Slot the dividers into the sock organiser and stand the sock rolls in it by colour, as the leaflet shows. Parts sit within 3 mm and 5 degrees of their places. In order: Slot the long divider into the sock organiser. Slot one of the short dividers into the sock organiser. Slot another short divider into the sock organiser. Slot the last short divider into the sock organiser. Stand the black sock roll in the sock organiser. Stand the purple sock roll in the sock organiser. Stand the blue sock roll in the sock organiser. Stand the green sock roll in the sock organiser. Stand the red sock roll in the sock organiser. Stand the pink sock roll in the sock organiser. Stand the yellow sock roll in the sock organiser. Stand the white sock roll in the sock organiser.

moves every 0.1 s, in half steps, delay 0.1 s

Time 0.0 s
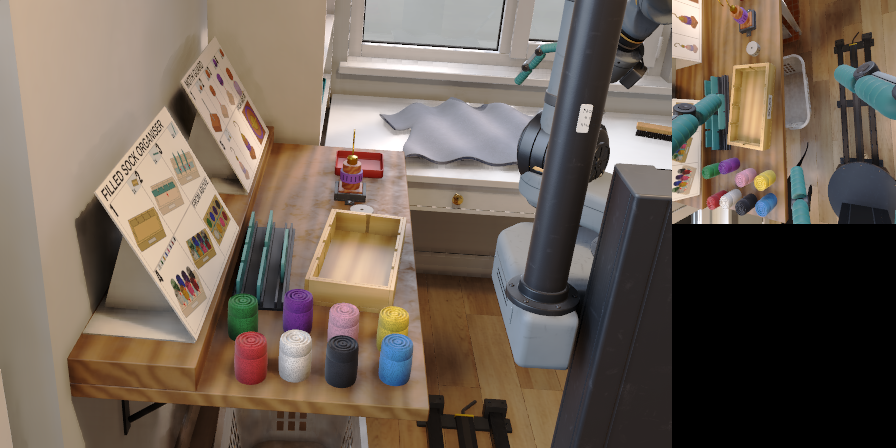C527 R601610597466579551584502554128e589529520

hold
B504500500
B513500500
B526500500
B539500500
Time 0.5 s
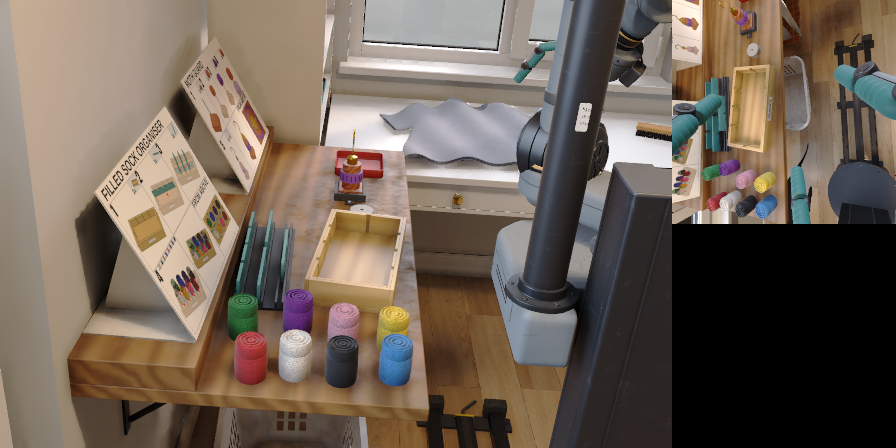C527 R601610601466579551584502554128e589529525

B549500500
B556500500
B561499500
B563499500
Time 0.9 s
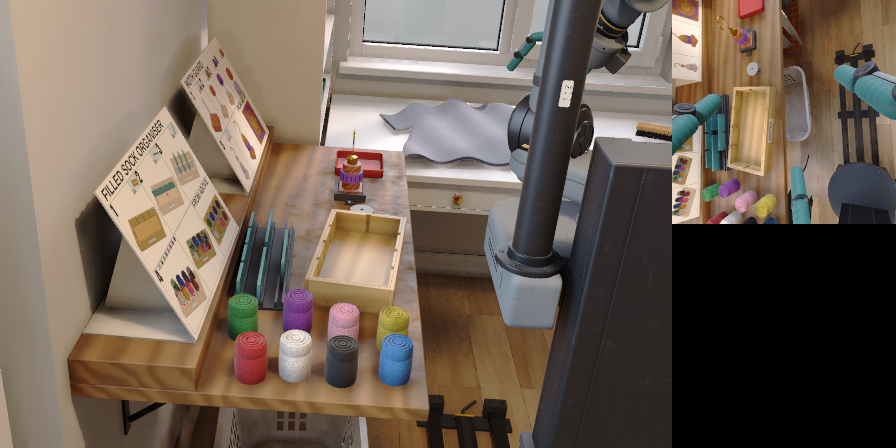C527 R602610626466579551584502554128e591529549

B561500500
B557500500
B550500500
B541500500
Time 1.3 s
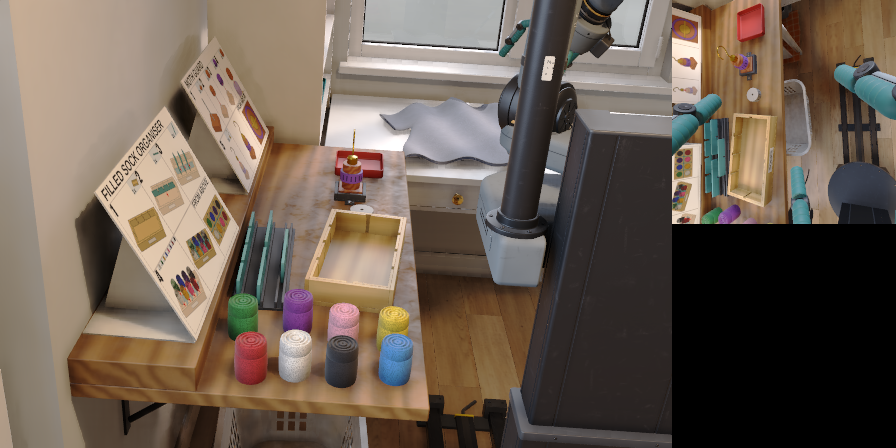C527 R603611649466579551584502554128e591529569

B530500500
B517500500
hold
hold
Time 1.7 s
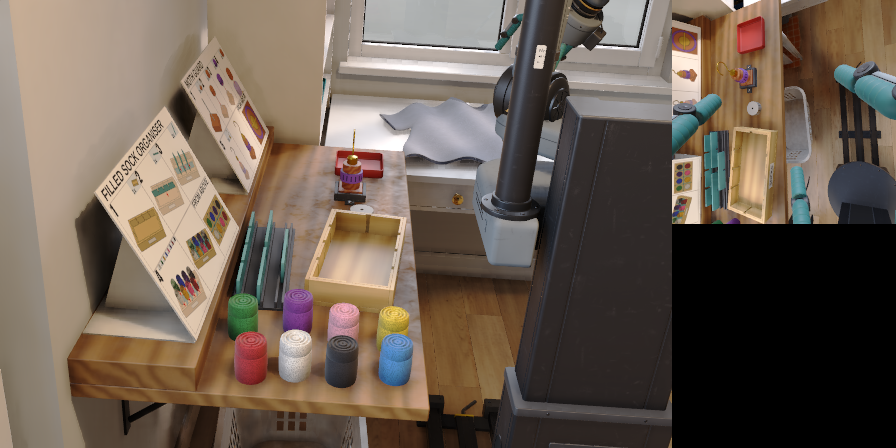C527 R604611661466579550584502554128e592529583

hold
hold
hold
hold
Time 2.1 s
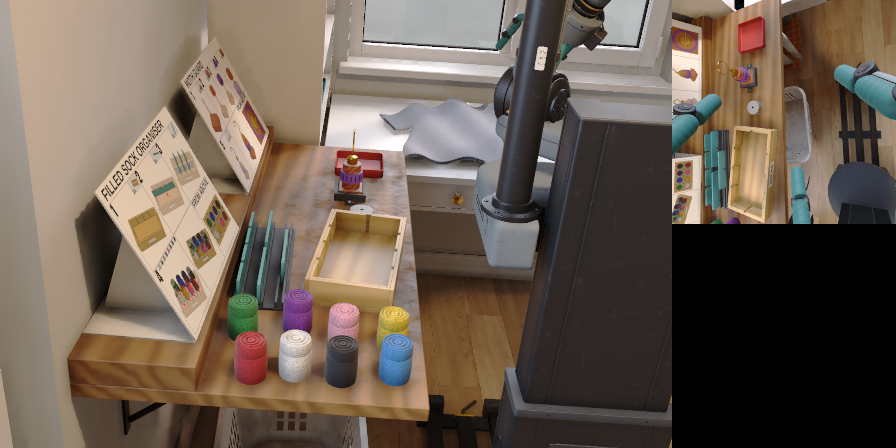C527 R604610660466579551584502554128e592529582

hold
hold
hold
hold
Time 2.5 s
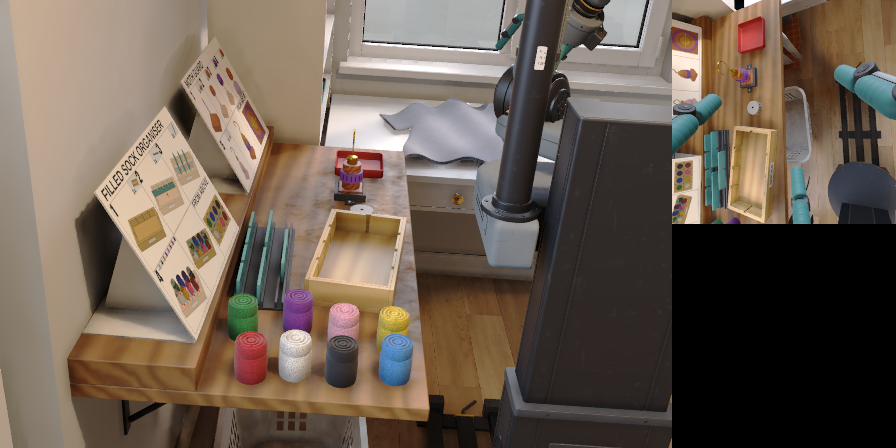C527 R604610660466579551584502554128e592529583

hold
R496500500500498500500
R485502503497492499500
R470506505494486499500
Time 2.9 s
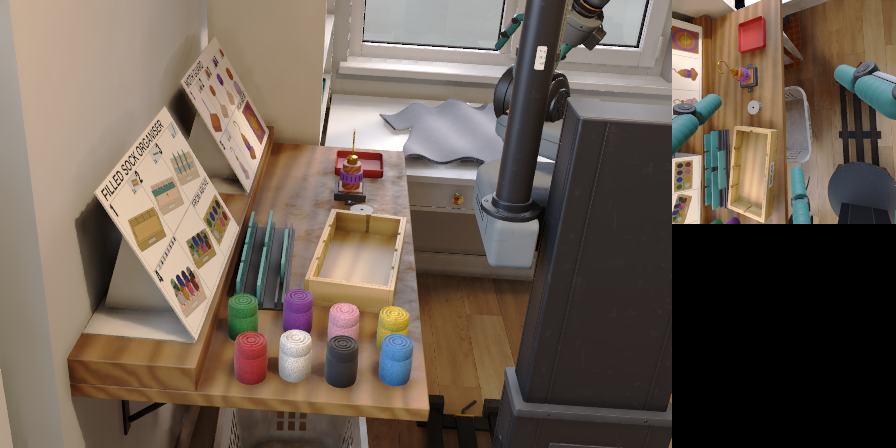C527 R602610660465579549583502556128e592529583

R458508508491480497500
R443510508488474496500
R432512508487468494500
R422514508486464493500
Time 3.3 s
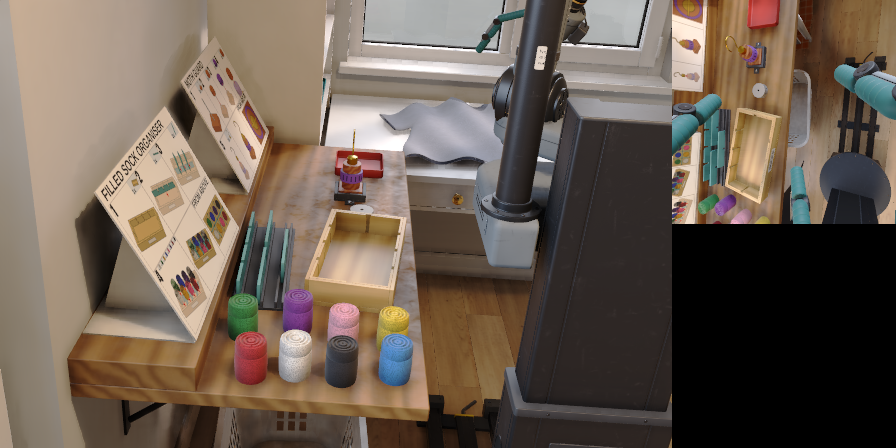C527 R590613662459584535571505570128e593530588

R411518505485460488500
R400520503486456485500
R388522500486454483500
R379526497489454479500
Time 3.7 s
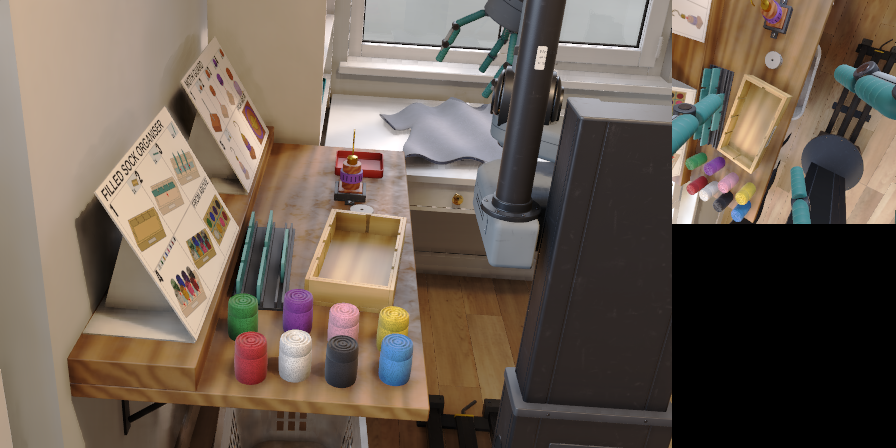C527 R569617662462592511545508589128e590532598

R371528492494454475500
R363528486497454473500
R354526477502456473500
R348526467507456474500
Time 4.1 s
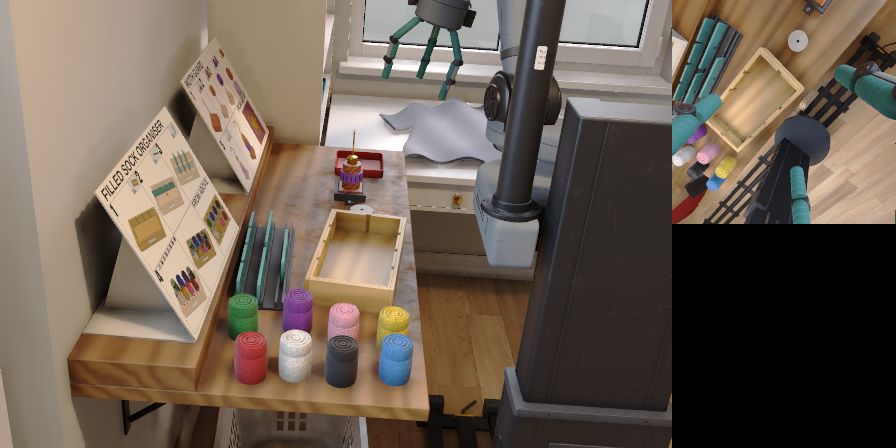C527 R539623659481598496513506599128e572539607

R343526456513458475500
R342522442516460478500
R344520431520462480500
R350518423524466485500
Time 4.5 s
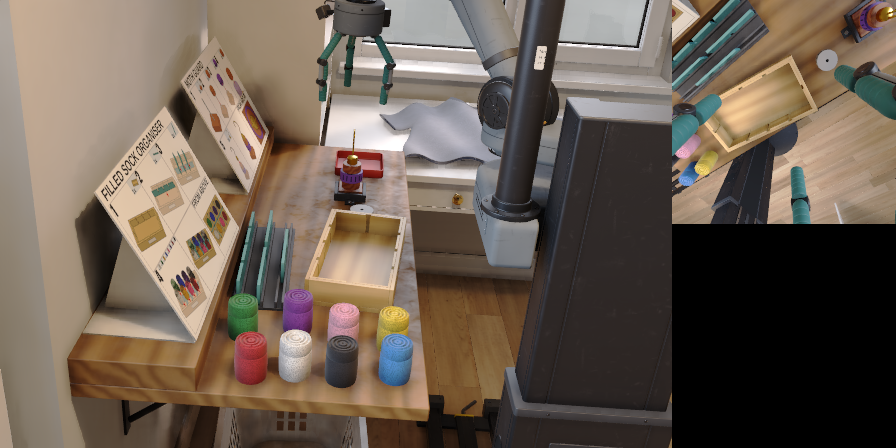C527 R505629646501600504482497598128e547548603

R359516414524468489500
R372512409523472495500e421532429
R388508408522476498500e436526430
R404506414520478501500e448524431
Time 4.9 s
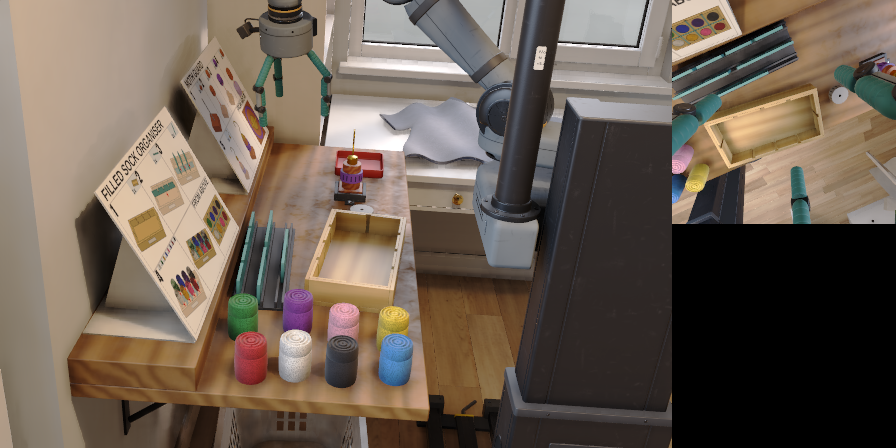C527 R478632626505598521461482591128e528556588

R420506420516482502500e462524437
R440504432513486501500e471520447
R456502450509488503500e480510461
R473500470507492503500e492506477
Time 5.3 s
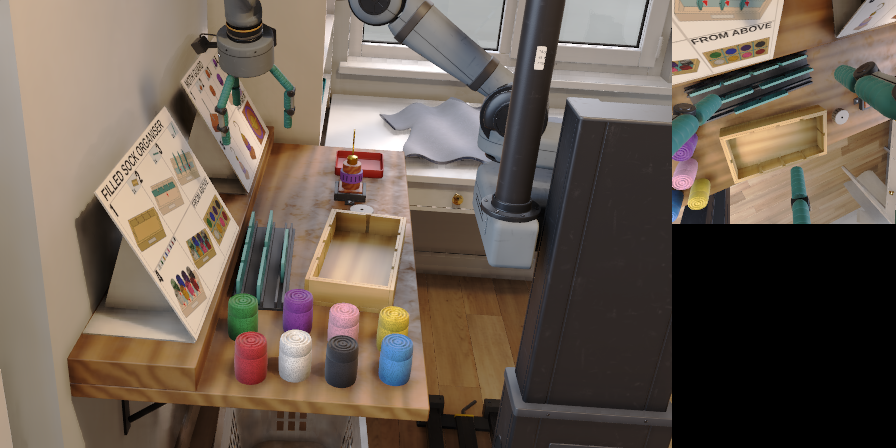C527 R464633611501595531452473583128e521561576

R490500488e496502491
hold
hold
hold
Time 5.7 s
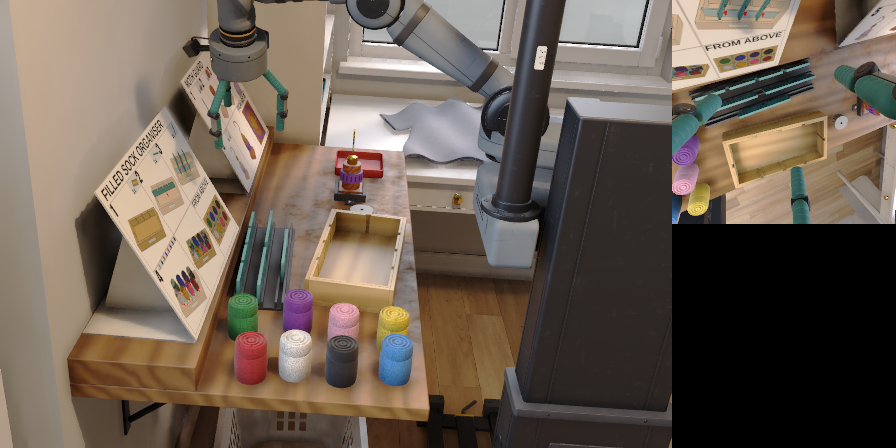C527 R462633610500594533451472582128e520561575

hold
R500506500e500506500
R500516500e500516500
R500528500e500528500
R500536500e500536500
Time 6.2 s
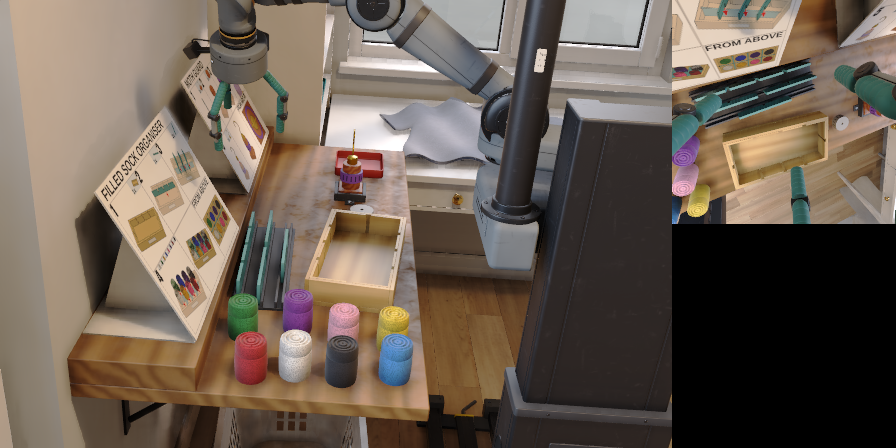C527 R462635610500595533451472582128e520565575

R500544500e500540500
R499552498e500542500
R499552498e500542500
R500544500e500540500
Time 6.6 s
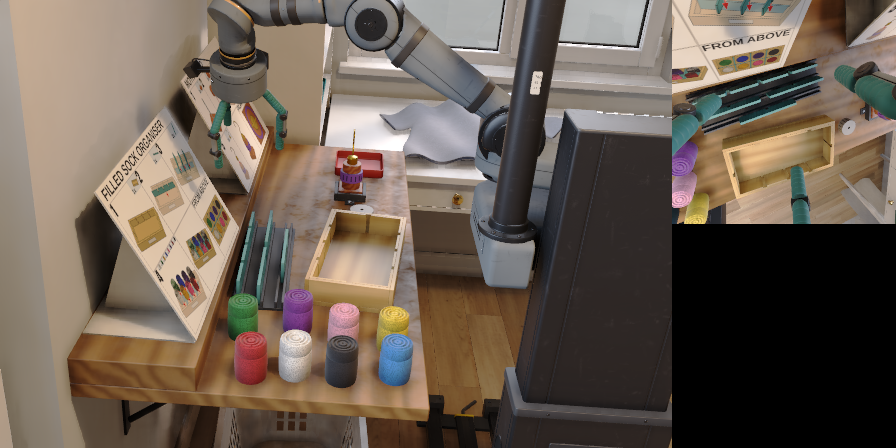C527 R462646609500595533451472582128e520574575

R501536502e502538499
R500536500e500540500
R500540500e500540500
R500540500e500540500
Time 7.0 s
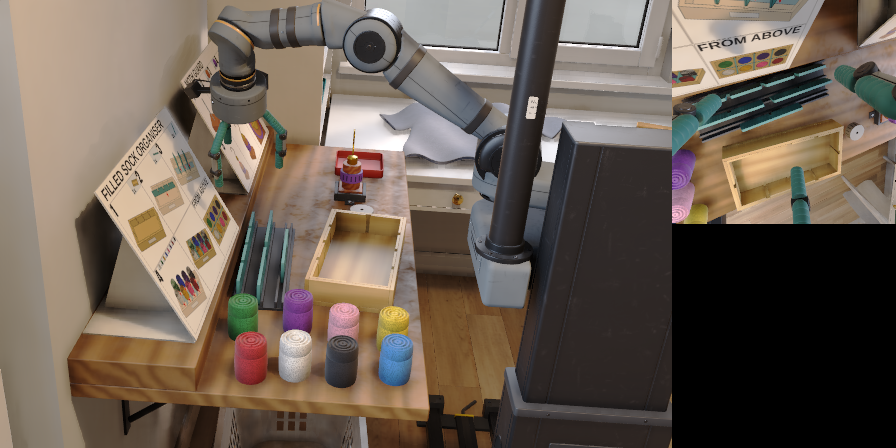C527 R462655609500595533451472582128e520582575

R500542500e500540500
R500540500e500540500
R500540500e500540500
R500538500e500540500
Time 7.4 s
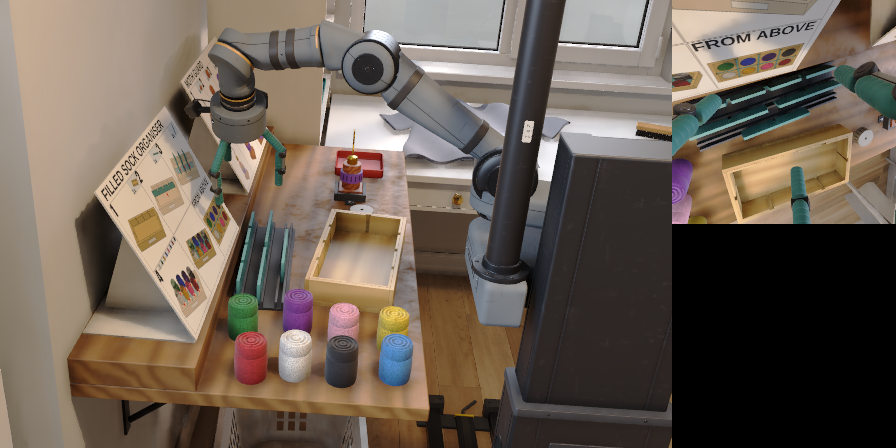C527 R462664610500595533451472582128e520591575

R500540500e500540500
R500540500e500540500
R500538500e500540500
R500538500e500540500
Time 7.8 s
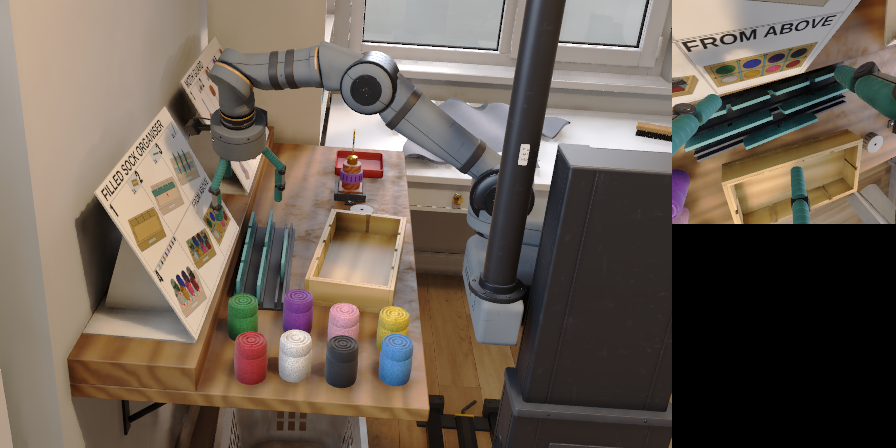C527 R462672610500595533451472582128e520600575

R500540500e500540500
R500540500e500540500
R500538500e500540500
R500536500e500540500
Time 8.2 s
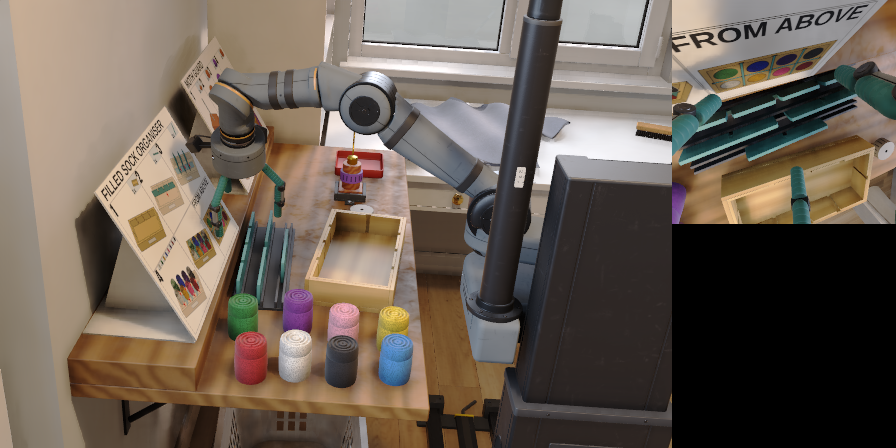C527 R462680610500595533451472582128e520607575

R500530500e500540500
R499524503e500532500
R499516503e500518500
hold
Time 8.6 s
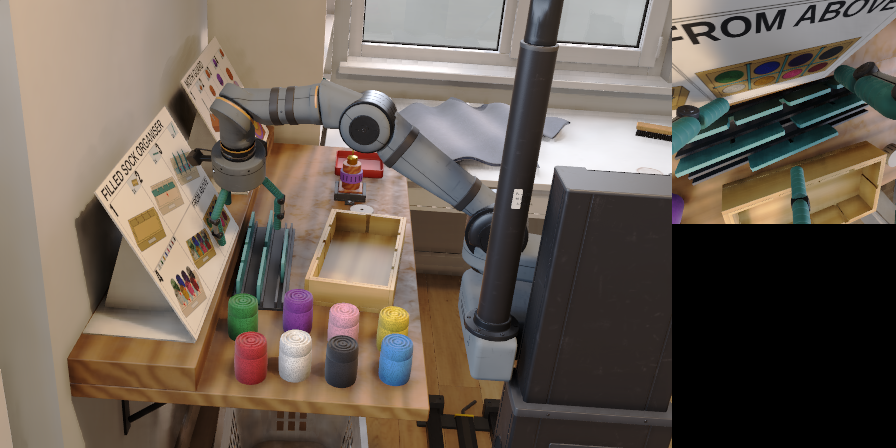C527 R462686609500595532450472582127e521615575

hold
hold
hold
R500474500
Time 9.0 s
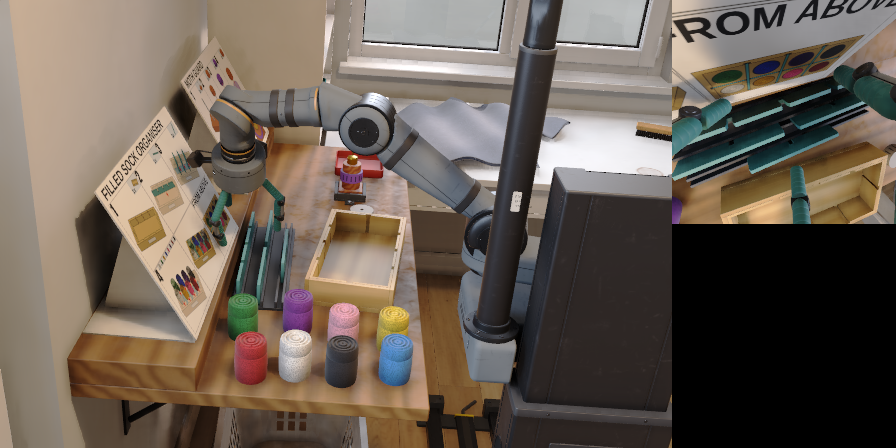C527 R462687610500595532451472582127e520615575

R499446498
R502430492
R503442486502498499460
R501498487502498499460
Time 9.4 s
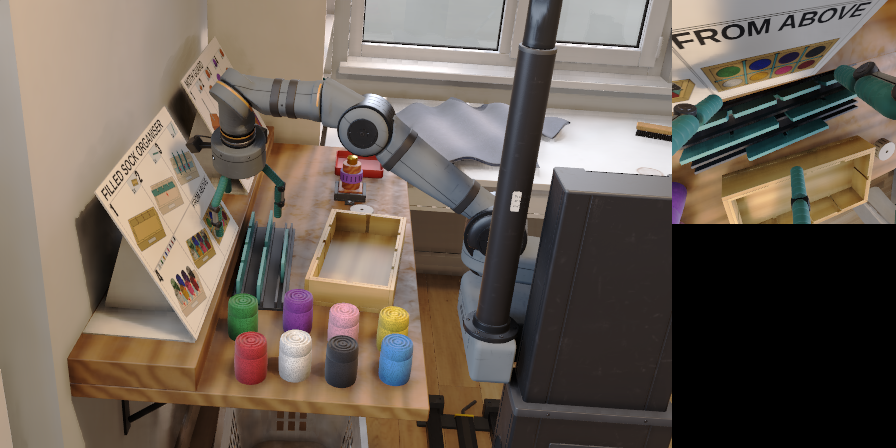C527 R462675608500595533450472582128e520615574

R502556492499500498460
R501572497499500498460
R499554498500500500460
R500528496501500502460
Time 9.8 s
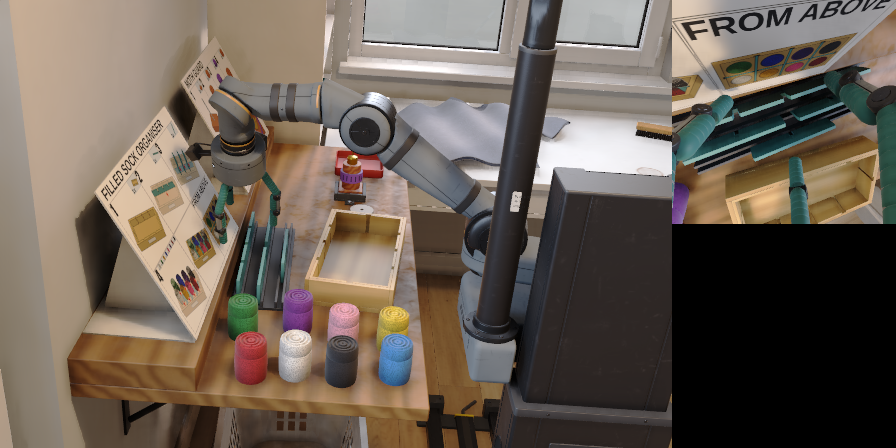C527 R463685607501595533449472582100e521614573

R502508499501500502460
R501502502498500501460
R500500500498500501460
R500500500500500500460
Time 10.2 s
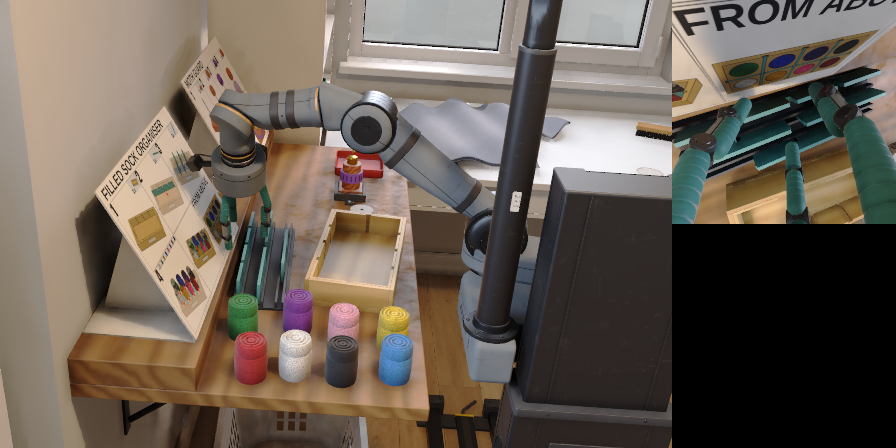C527 R463687607500595533450472582063e521613573

hold
hold
hold
hold
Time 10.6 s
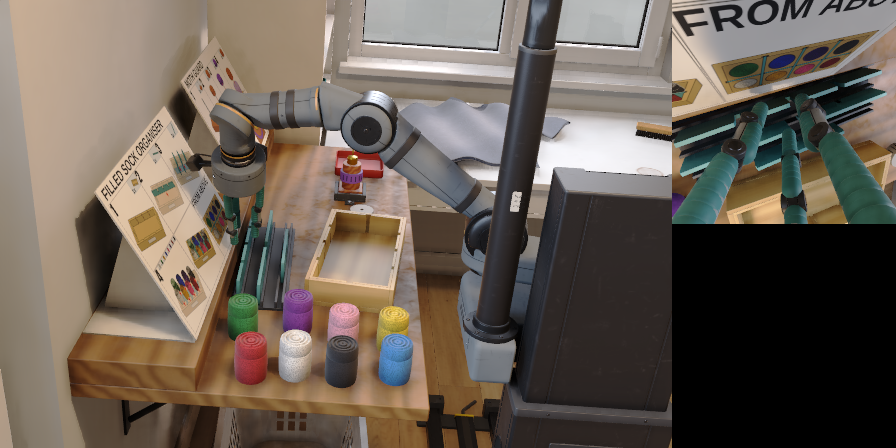C527 R463687607500594533450472582028e521613573

R504520500
R507538500499498498500
R506544501
R503542501
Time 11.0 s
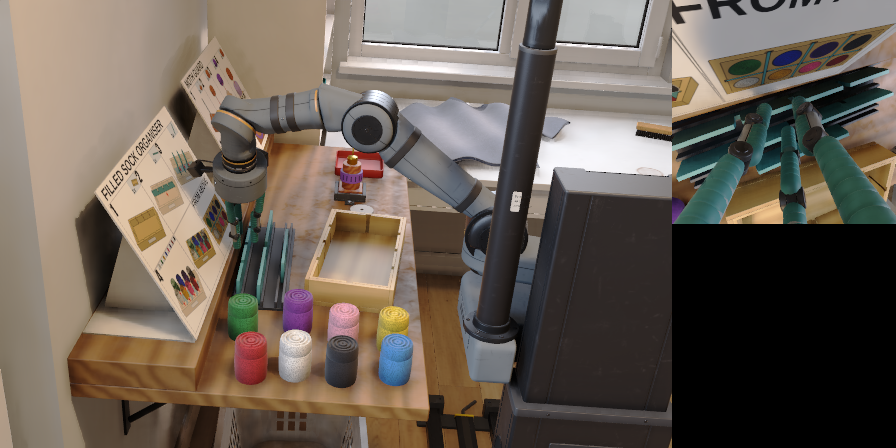C527 R464692607500595533449472581028e521614574

R500534500
R500524500501500502478
R500514500
hold
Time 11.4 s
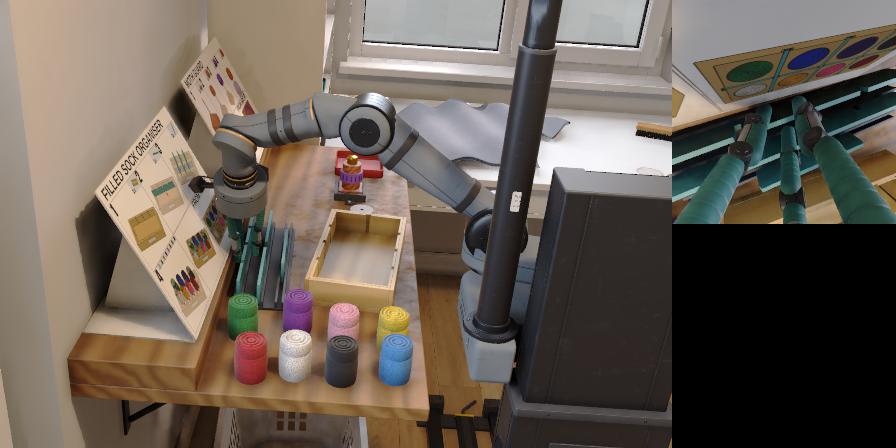C527 R464699607500594533449472581027e521615574

hold
hold
hold
hold
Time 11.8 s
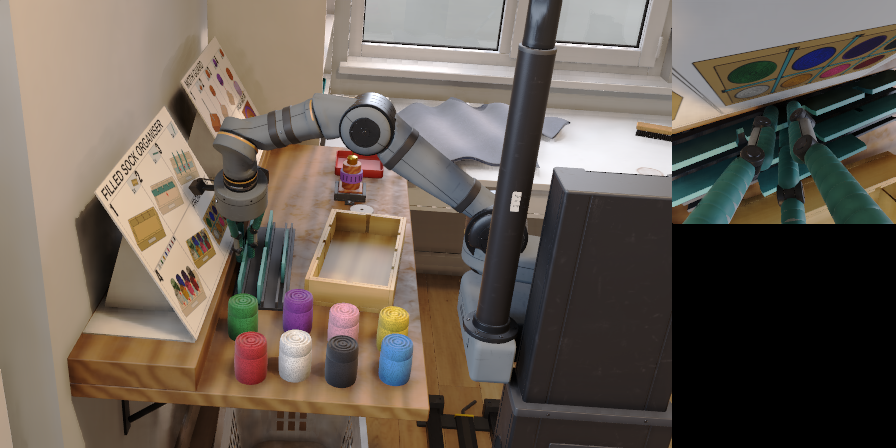C527 R464699607500594533449472581012e521615574

hold
hold
R500468500
R504434500
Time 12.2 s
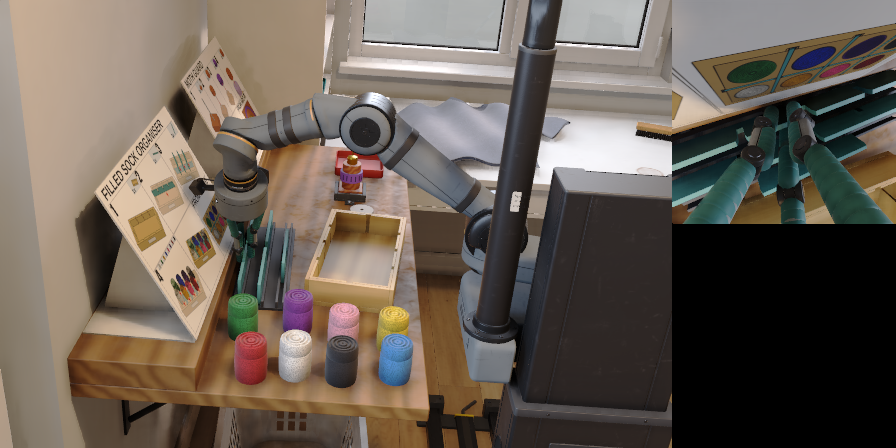C527 R464699607500594533449472581012e521614574

R523418499500502500500
R547422503500504500500
R576450503499506498500
R598480504499508498500
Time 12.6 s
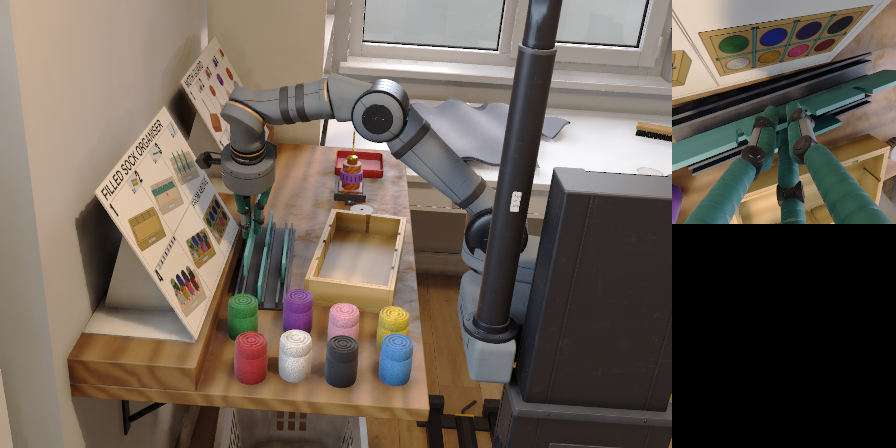C527 R471682607499595533451471582012e531603574

R608496505501510497500
R609498503501510497500
R606500503499510498500
R606500503498510497500
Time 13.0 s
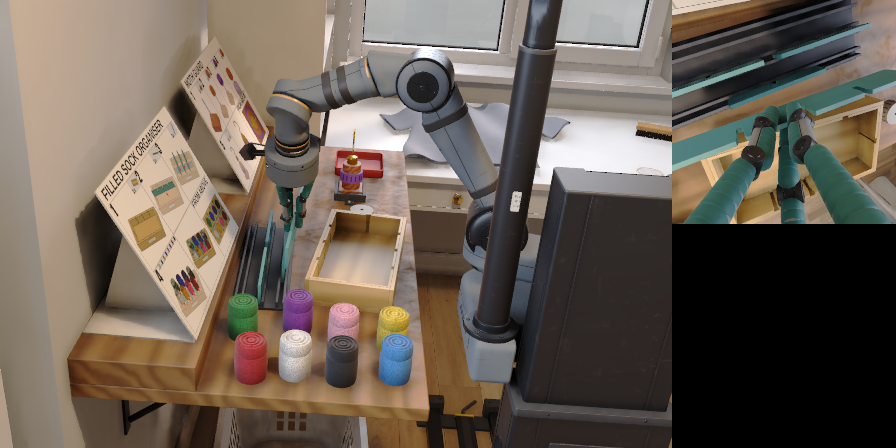C527 R491681608501594533455471585012e545593574

R608500505498510497500e573470491
R602504503501508497500
R581514500501506497500
R556522502
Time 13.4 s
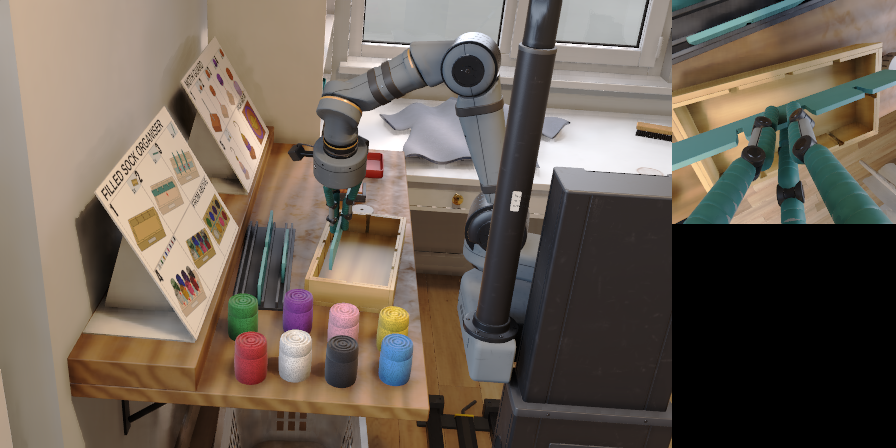C527 R516682609503594533461471587012e565585572

R527518502
hold
hold
hold
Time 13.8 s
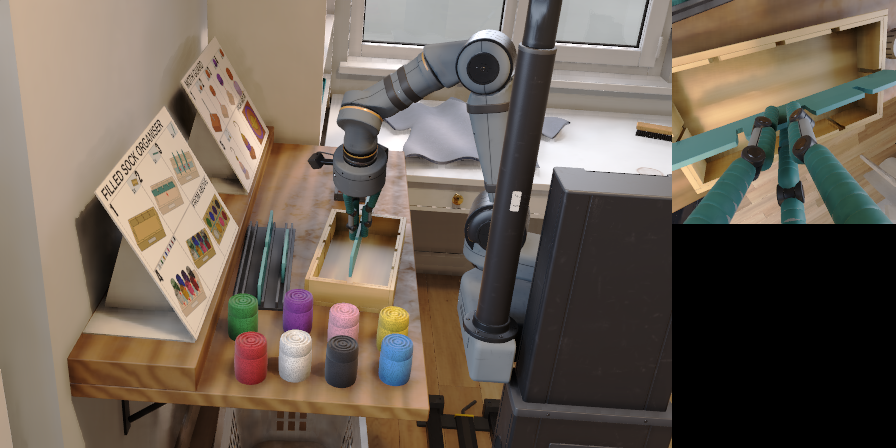C527 R521684609505595532462472588012e566584572

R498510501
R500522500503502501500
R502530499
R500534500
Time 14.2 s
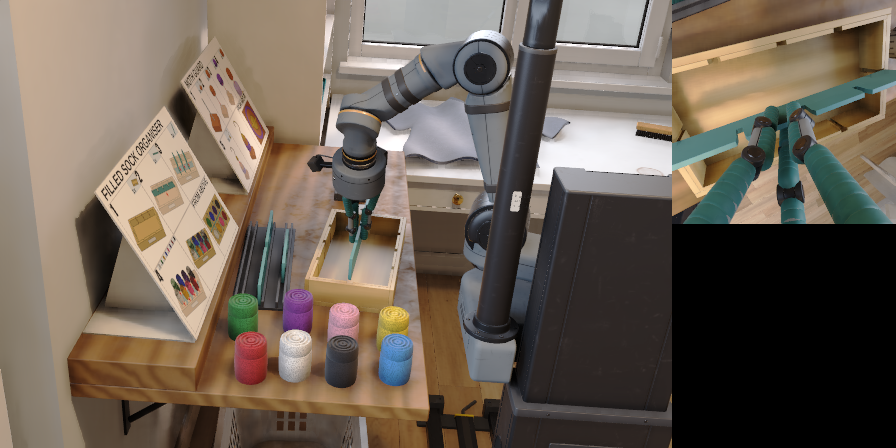C527 R521688609505594533463471588012e564585572

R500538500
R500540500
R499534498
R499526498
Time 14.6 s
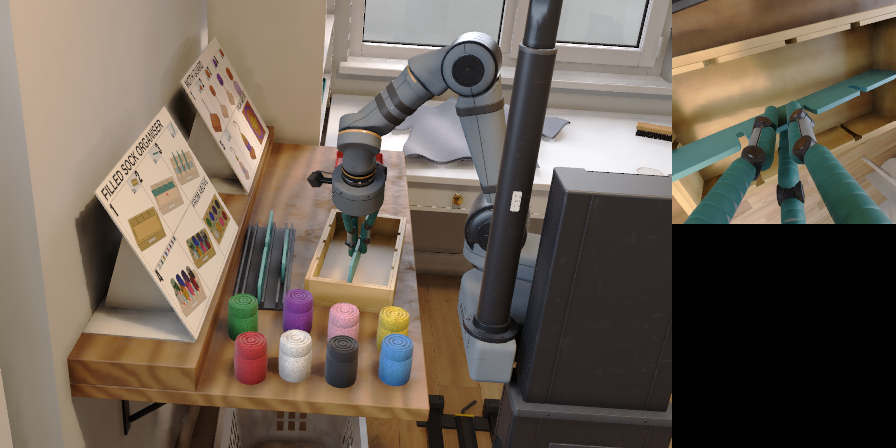C527 R521696609505594534463471588012e559586573

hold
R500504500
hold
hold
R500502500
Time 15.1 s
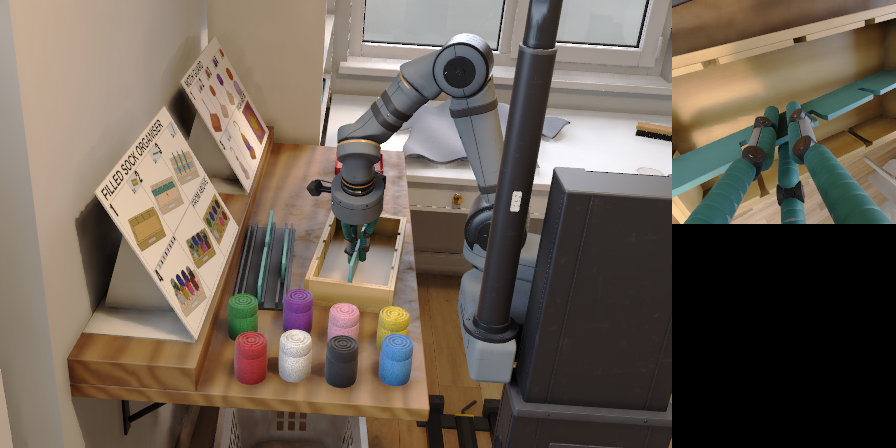C527 R521698609505594533463471588011e558587573

R499504503503500501500
R499508503507500500500
R500510500507500500500
R499510498506500498500
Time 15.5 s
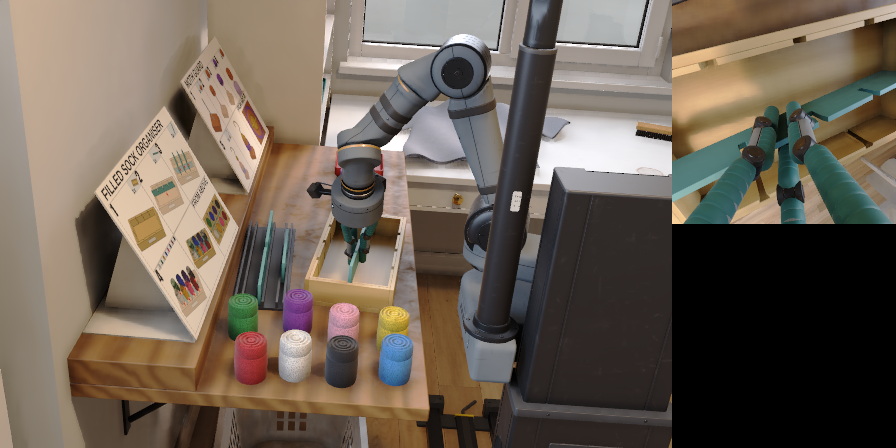C527 R521700610505593537463467587011e556587573

R499510498506500498500
R499510498506500498500
R499510498506500498500e483504480
R497508499504500500500e483504473
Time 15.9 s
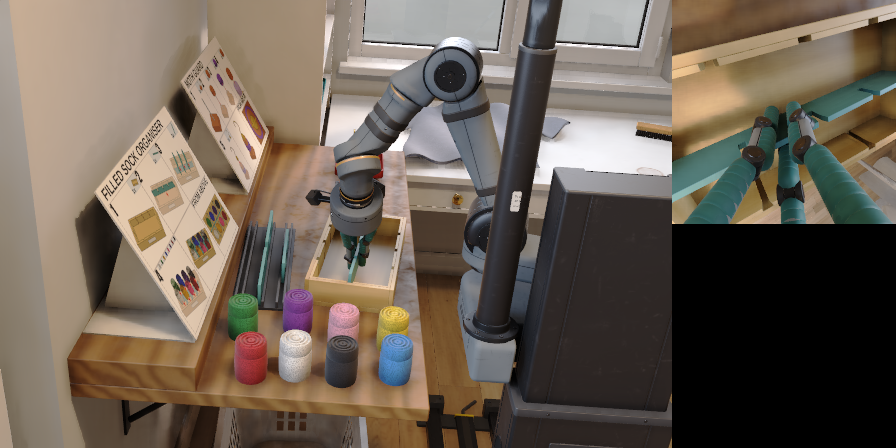C527 R521702610506591541463464585011e552589570

R499504498e489504476
hold
R499500498500500500500
hold
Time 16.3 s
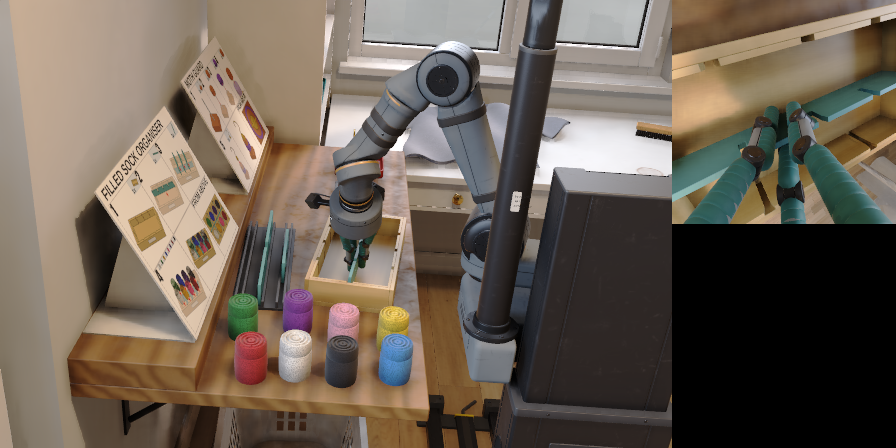C527 R521703610506590542462463585011e551589567

hold
R500500500500500500514
R500498500
hold
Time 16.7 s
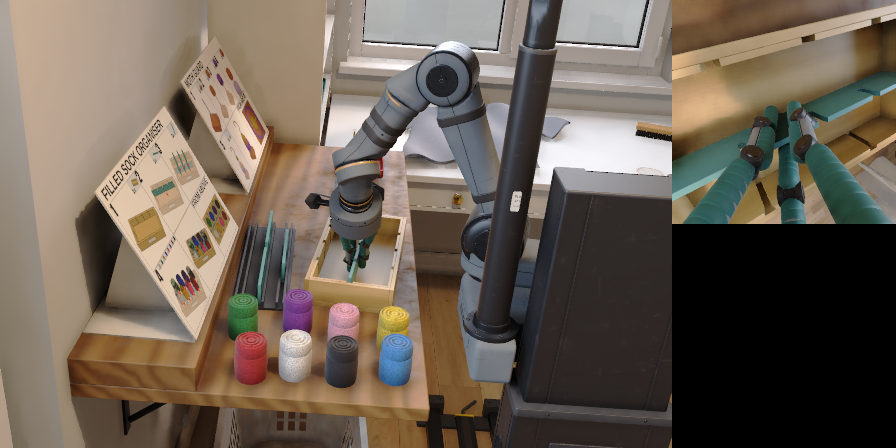C527 R521703610506590542462463585019e551589567

hold
R500500500
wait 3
R500468500
R498436501
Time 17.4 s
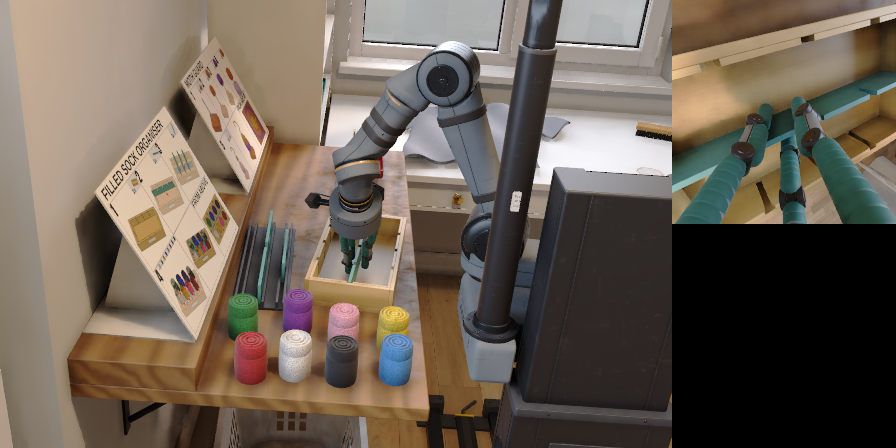C527 R521702610507590542462463585026e553588566

R492414505
R478412510500500500510
R448438519497496499500
R421468529494492499500
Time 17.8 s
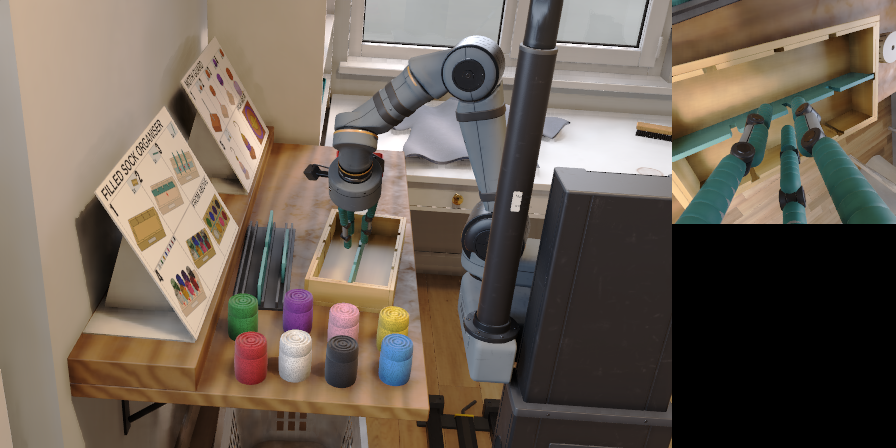C527 R517684611505591542462463585029e560586565

R407488536492490498500
R403498538491490501500
R402500537491490501500
R402500537494490502500
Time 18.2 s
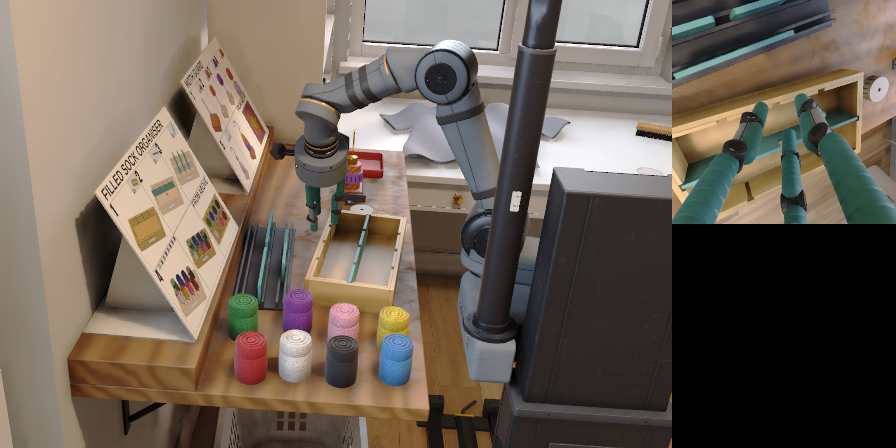C527 R498682618504593536456469584036e545593575

R402504537494490502500
R408510535492490503500
R429522529495492503500
R453532519
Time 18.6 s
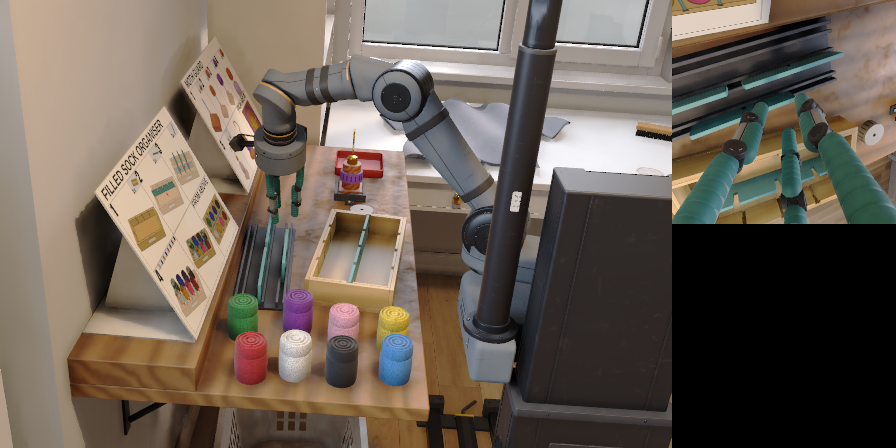C527 R478683625502595531450474583036e530606583

R477522508
hold
R499498503
R499500503
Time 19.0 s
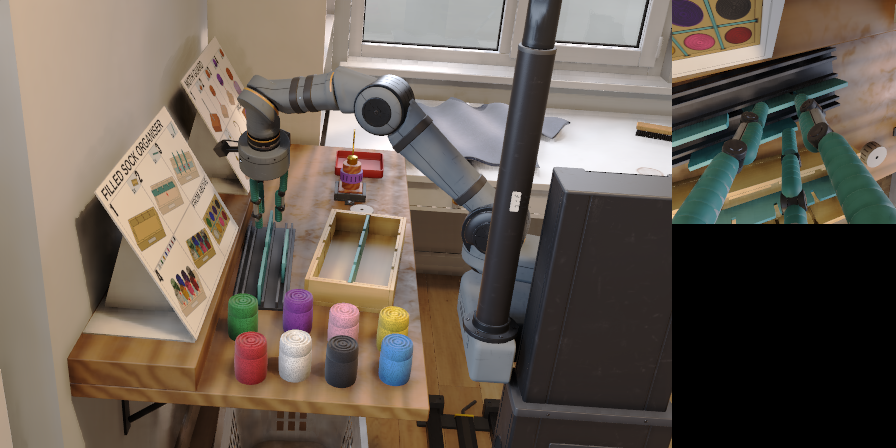C527 R473687627501595531449474582036e528609584

R498504501
R500520500
R500538500
R500544500501498502500
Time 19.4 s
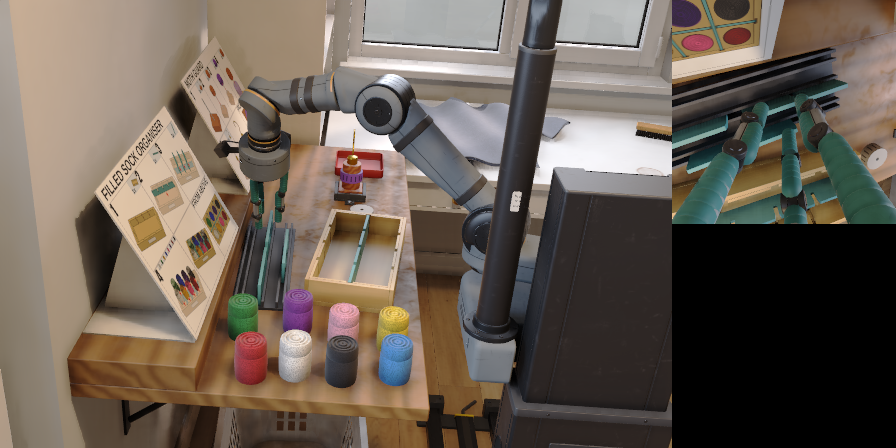C527 R473690627500595531449473582036e527610585

R499540498
R499530498
R500522500498500501471
R500512500
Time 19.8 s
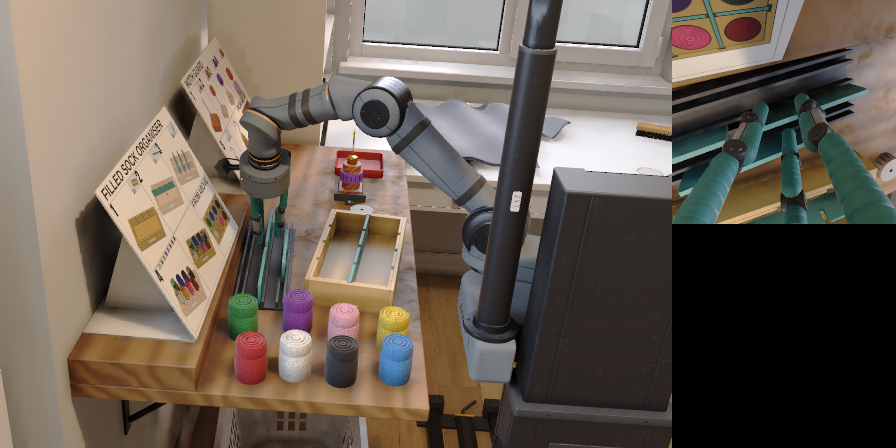C527 R473698627499595531449473582035e527611585

R501506502
hold
hold
hold
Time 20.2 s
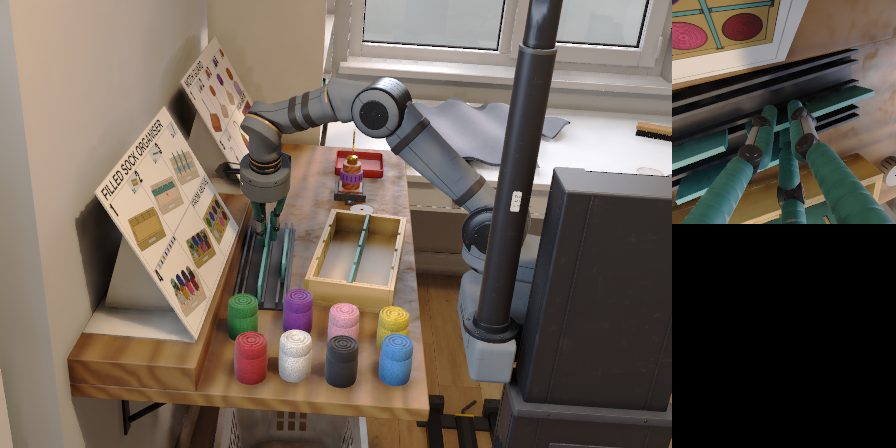C527 R473699627499595531449473582013e527611585

hold
R500468500
R502436499
R514420500500494500500
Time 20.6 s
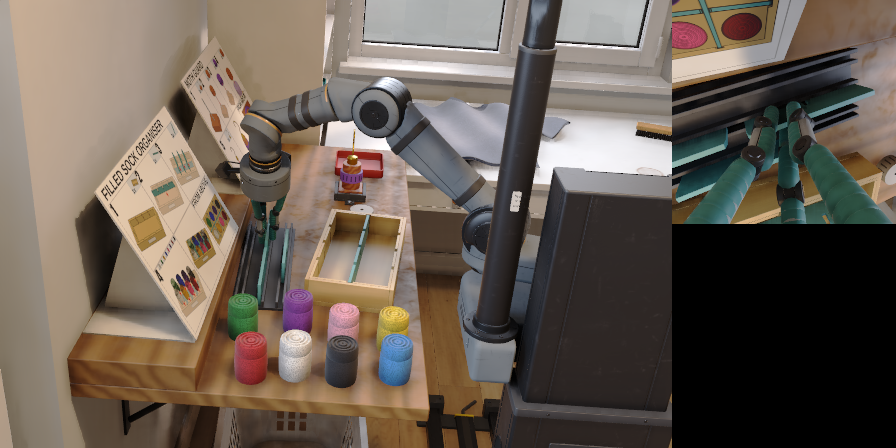C527 R473695627499595531449473582012e528609585

R531424504502486499500
R551448505501468497500
R566474507499452498500
R576492508499446498500
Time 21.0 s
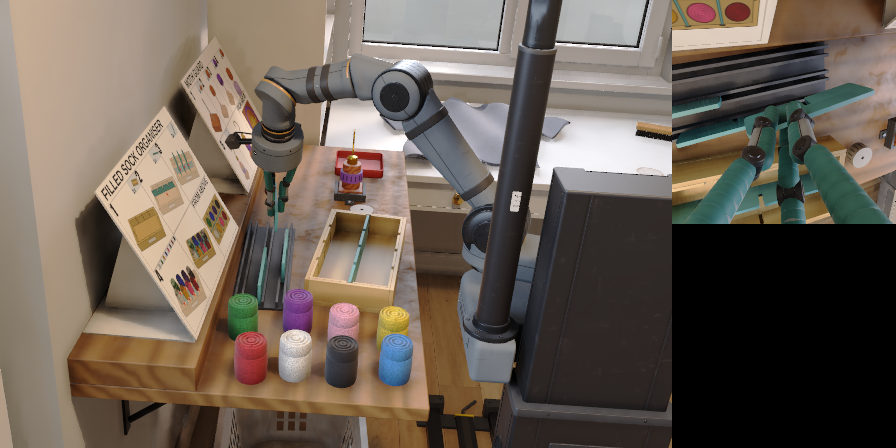C527 R481681628494595531435472571012e542596584

R584498508499444498500
R585500507499444498500
R587500506498444497500
R587502506498444497500
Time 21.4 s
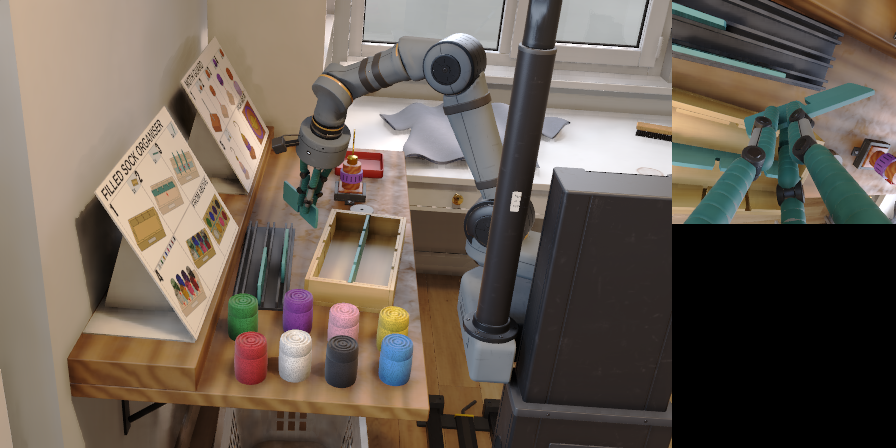C527 R499680630481595526412472537011e564587585

R585502507496442498500
R586502509496442498500
R588500508499442498500
R587502506499444498500
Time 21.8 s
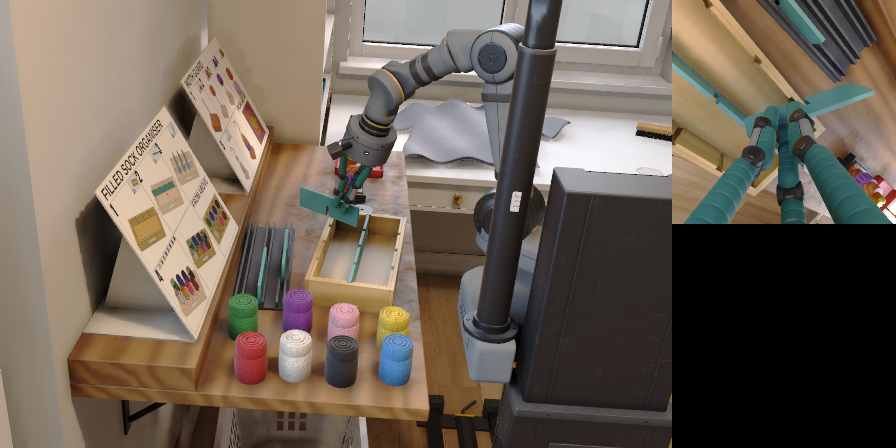C527 R518680632472595516404472496011e584584589

R581504505496446498500
R563514505496460498500
R543524503497478499500
R522518500
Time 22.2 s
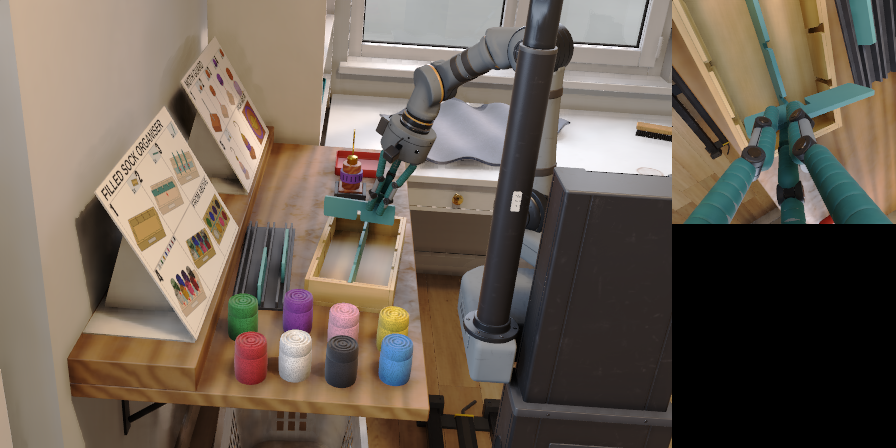C527 R533682633469595506411473465011e595583594

R507506500
hold
hold
R496512500500498500500
